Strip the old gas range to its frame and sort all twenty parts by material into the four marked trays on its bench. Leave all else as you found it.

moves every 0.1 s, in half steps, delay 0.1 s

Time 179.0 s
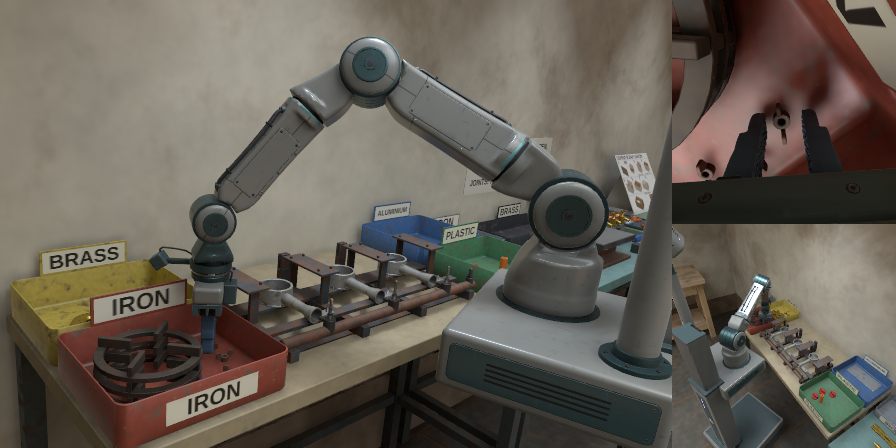C515 R452621478500600500489500599028e512500493

R513406510500514500500
R520404521500522500500e549436511
R532412532500528500516
R542436542500532500500
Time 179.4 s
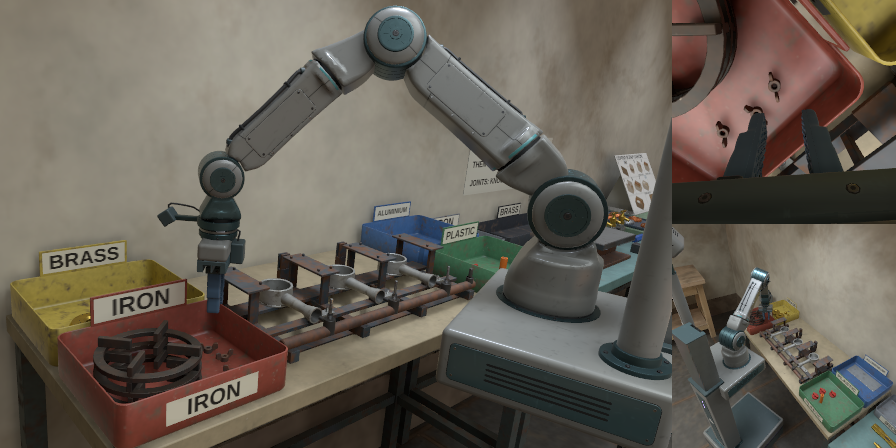C515 R455602481499600501500499600029e520488493

R547460545498534499500
R551482550498536499500
R552494553500538500500
R555500552500538500500
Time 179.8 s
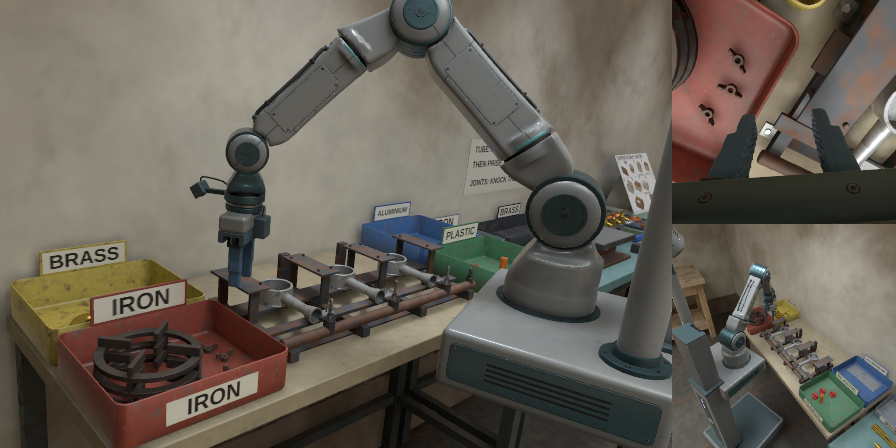C515 R465595491500600500524500597044e530478496

R555502552500536500500
R554502554500536500500
R552502553501536498500
R550500549500538500500
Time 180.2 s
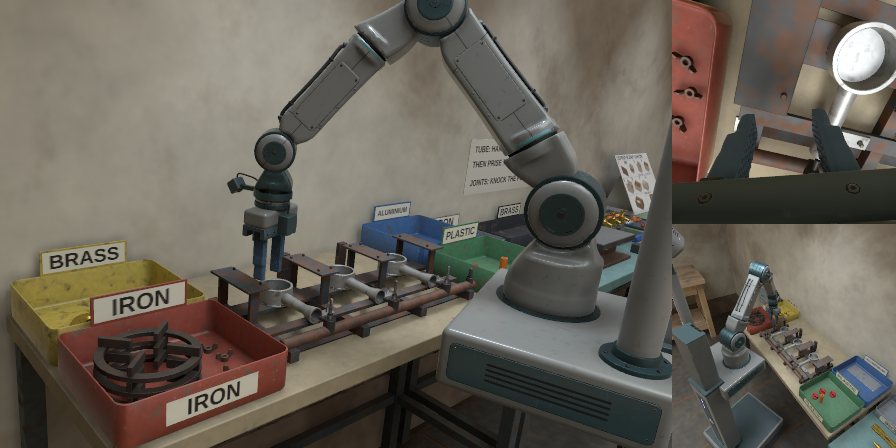C515 R476595502499600500548500587044e537473498

R548500548500538500500
R544500543500536500500
R536502534500532500500
R519502519500520500500
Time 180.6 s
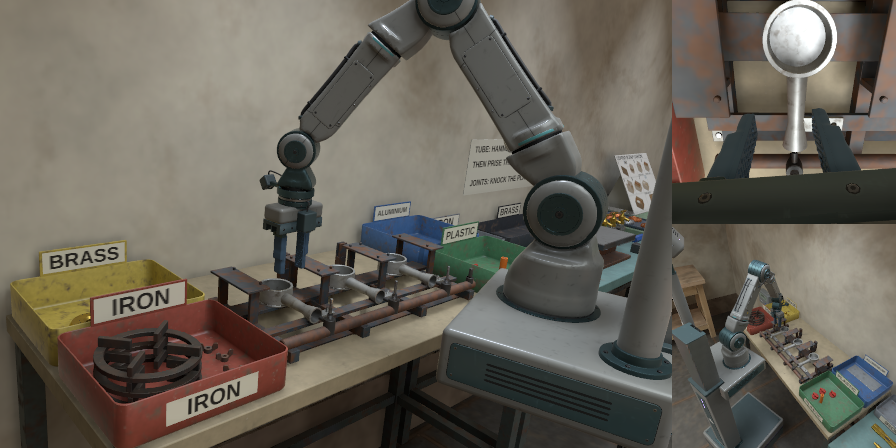C515 R485595511500600500569500572044e542470499

hold
hold
hold
R500516500
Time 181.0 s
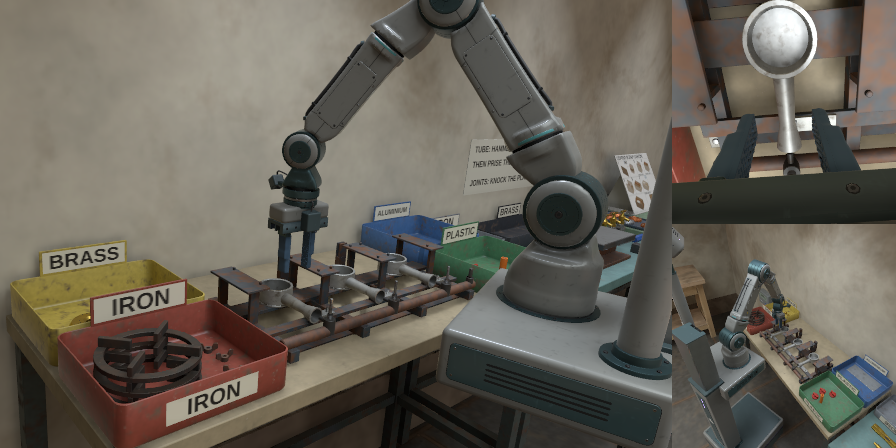C515 R486596512500600500573500568044e543470500

R502536501
R502554501
R500562500498500499500
R500564500
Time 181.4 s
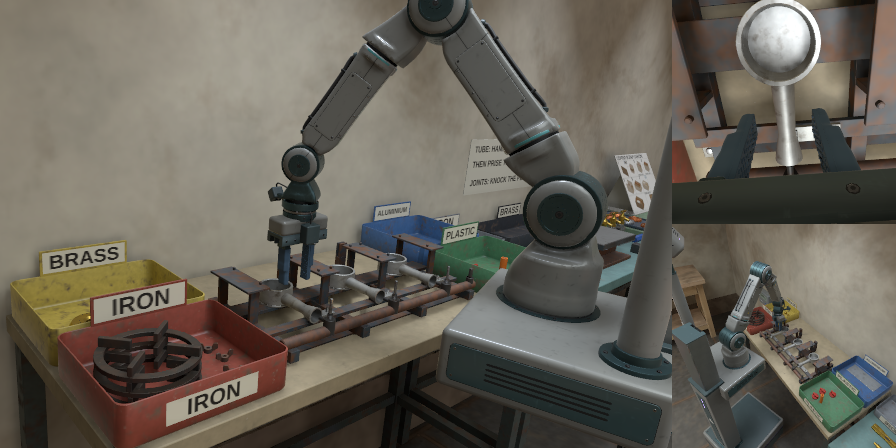C515 R487603512500600500573500568044e539473501

R500560500500502500500
R502546501
R501528498
R500512500
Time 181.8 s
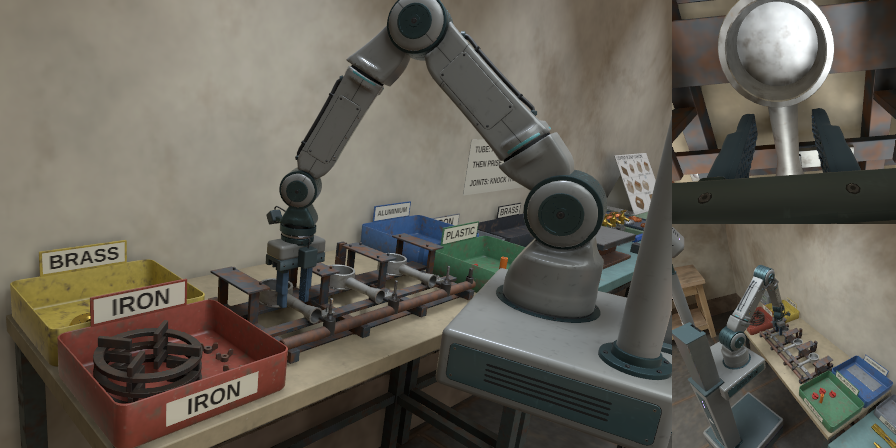C515 R487614512500600500574500567044e532480503

hold
hold
R502500501500500500460
R502500501500500500460
R500500500500500500465
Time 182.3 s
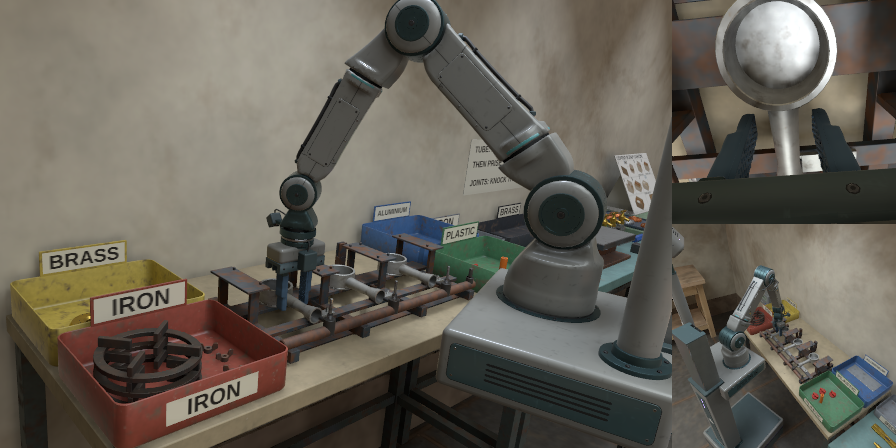C515 R487615512500600500574500567035e531481503

hold
hold
hold
R500470500
R503440502e538464500
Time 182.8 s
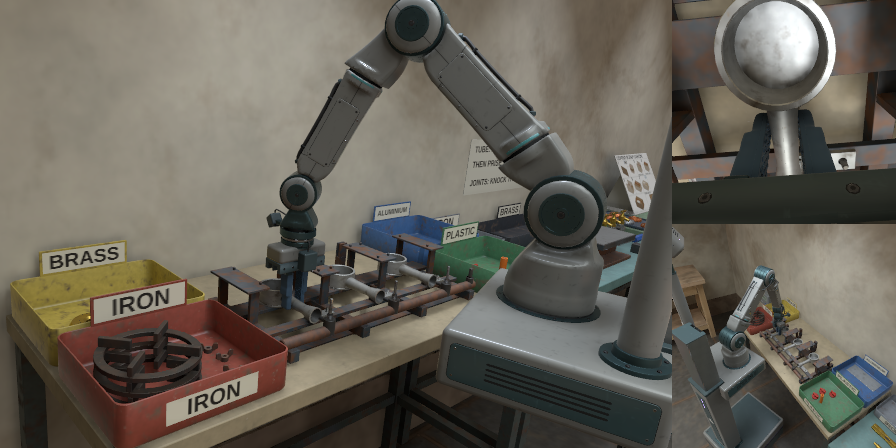C515 R487615512500600500574500567021e531481503

R508412514e558450501
R519406530
R532422555
R547448576
